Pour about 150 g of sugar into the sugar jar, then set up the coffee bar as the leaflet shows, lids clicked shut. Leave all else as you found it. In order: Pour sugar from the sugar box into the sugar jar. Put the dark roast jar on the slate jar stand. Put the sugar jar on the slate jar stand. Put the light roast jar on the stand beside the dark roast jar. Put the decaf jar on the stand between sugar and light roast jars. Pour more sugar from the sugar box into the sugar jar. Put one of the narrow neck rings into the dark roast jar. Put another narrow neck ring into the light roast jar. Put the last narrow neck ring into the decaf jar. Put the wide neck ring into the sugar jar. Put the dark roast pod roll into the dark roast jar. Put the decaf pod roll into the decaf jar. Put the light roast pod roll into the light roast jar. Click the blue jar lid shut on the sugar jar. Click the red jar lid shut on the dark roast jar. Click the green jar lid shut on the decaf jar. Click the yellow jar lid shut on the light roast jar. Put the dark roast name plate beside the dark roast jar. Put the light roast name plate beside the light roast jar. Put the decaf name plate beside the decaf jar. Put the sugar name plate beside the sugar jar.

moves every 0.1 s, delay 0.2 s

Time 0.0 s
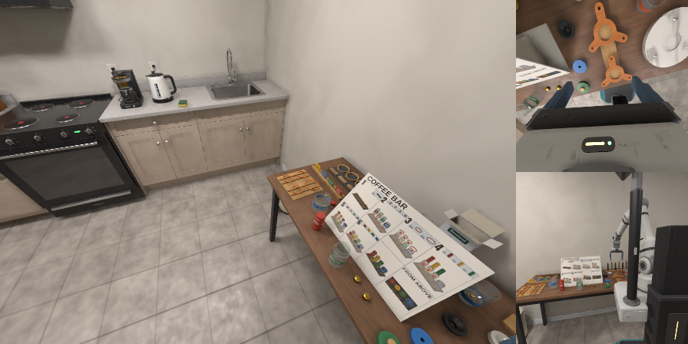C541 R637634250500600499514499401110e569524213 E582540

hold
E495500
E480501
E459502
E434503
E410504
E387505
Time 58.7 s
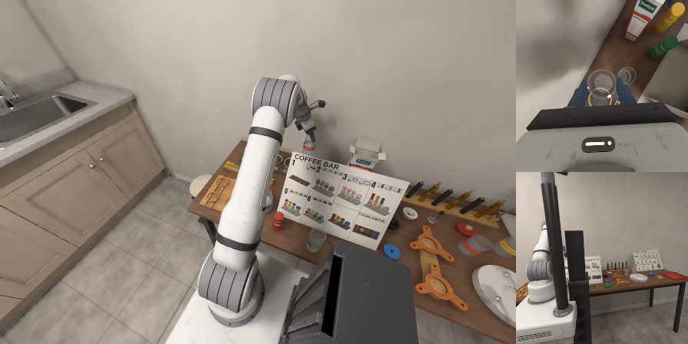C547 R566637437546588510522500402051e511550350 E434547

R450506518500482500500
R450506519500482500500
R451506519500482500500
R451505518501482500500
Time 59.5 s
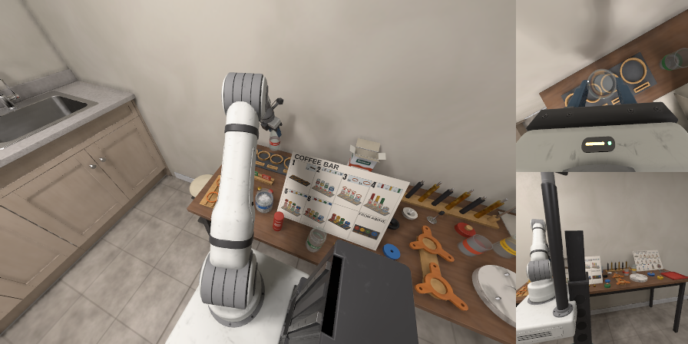C547 R523642454534588533570500428051e494549352 E434547

R452507517500483501500
R460515514500485500500
R470523510500489500500
R483523506501494500500
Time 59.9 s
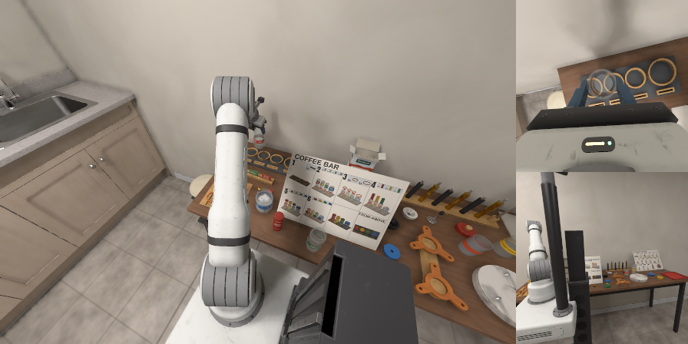C547 R502645462524588540587500450051e487552356 E434547

R494519502501497500500
R499510500
hold
hold
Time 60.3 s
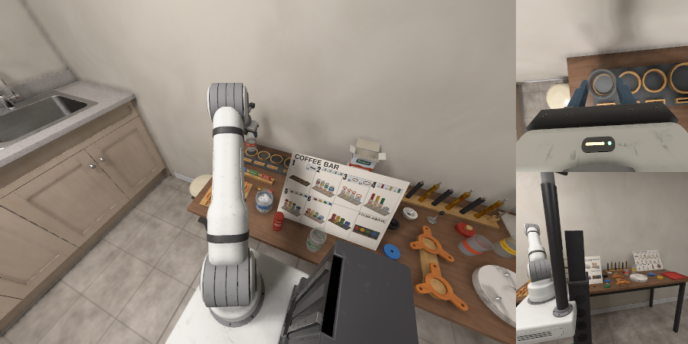C547 R493655465519588543592500460051e484557359 E434547

hold
hold
hold
R500503497
R500507495
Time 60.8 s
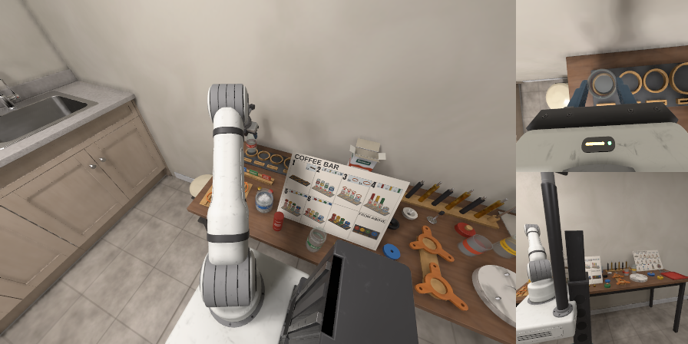C547 R493655465519588543592500460051e484557360 E434547

R500509496
R500509498
R500508499
R500507500
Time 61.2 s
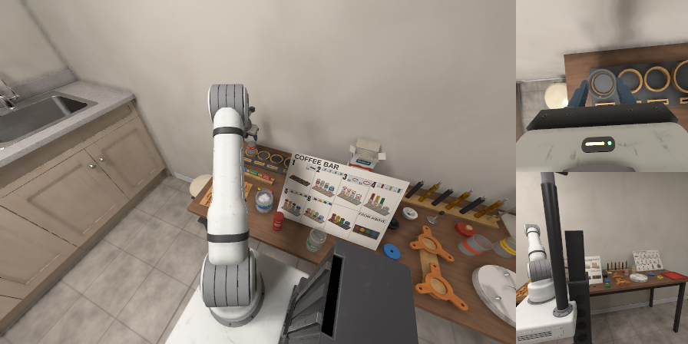C547 R493658464519588543592500460051e484557360 E434547

R500504500
hold
hold
R500500500500500500511
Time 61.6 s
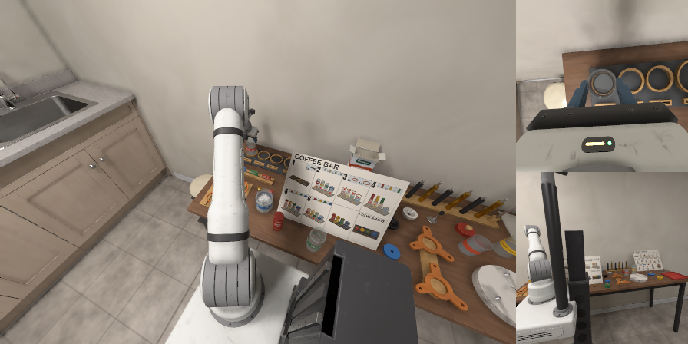C547 R493661464519588543592500460051e484559361 E434547

hold
hold
hold
hold
hold
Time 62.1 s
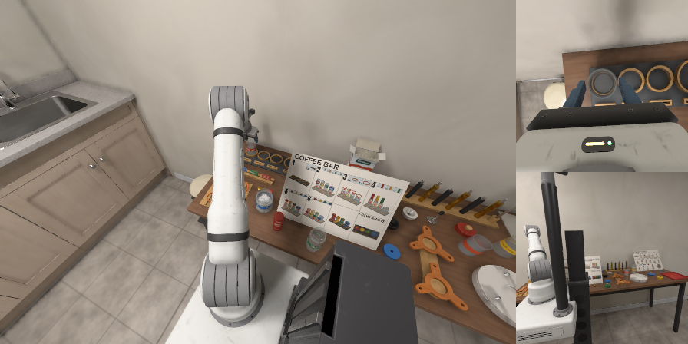C547 R493661464519588543592500460062e484559361 E434547

R501488499
R501475497500501500500
R503467485500504500500
R504470471500507500528
R506483457499510500500
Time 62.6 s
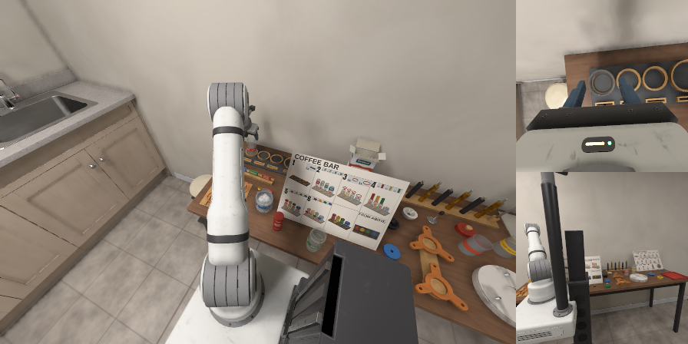C547 R493654463520588543591500459062e484556359 E434547

R508497449499512501500
R509505445499514501500
R509506444499514500500
R509506444499514500500
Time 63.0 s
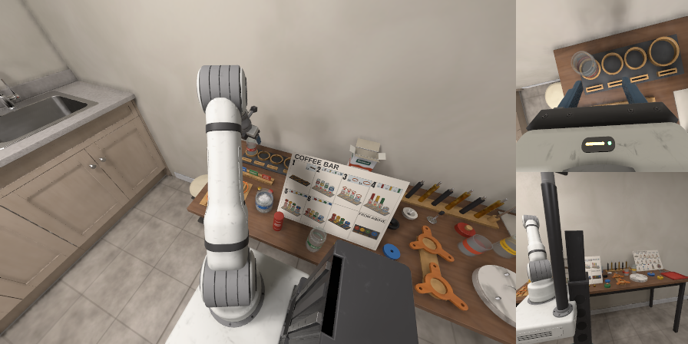C547 R496649447525588540585500447074e484543348 E434547

R509506444499514500500
R509505443499514500500
R508505443499514500500
R508506444499514500500
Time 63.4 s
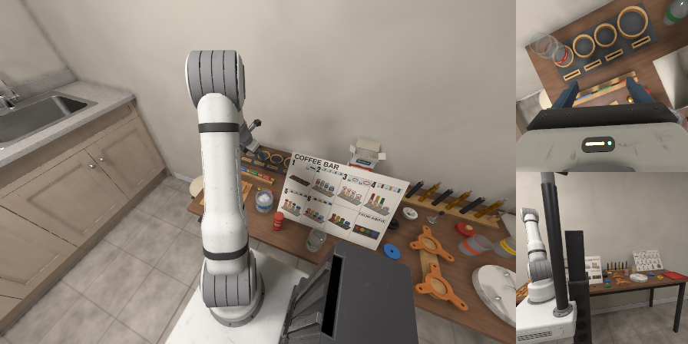C547 R500651420533588533571500429090e484534337 E434547

R509506444499514500500
R509505444499513500500
R509505444499513500500
R508505449499513500500
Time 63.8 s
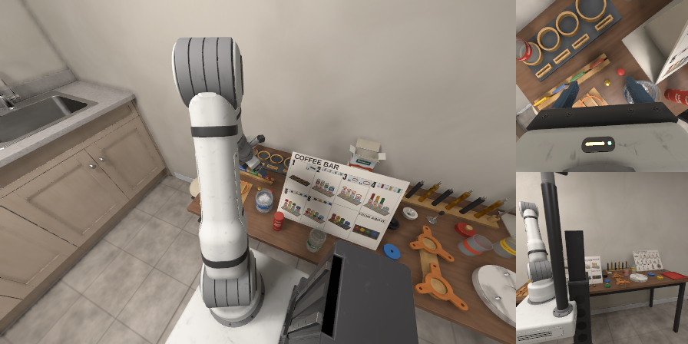C547 R504654395539588526555500416090e484528326 E434547

R506505456499511499500
R505504467499508499500
R504502477500506500500
R502501488
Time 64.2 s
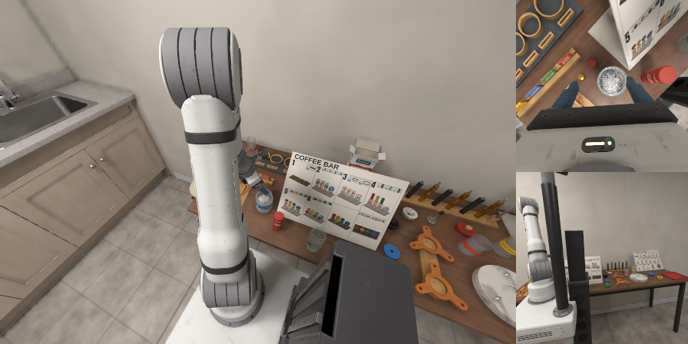C547 R507656375543588519540500408090e484524318 E434547

hold
R500500500499500500500
R500500500
hold
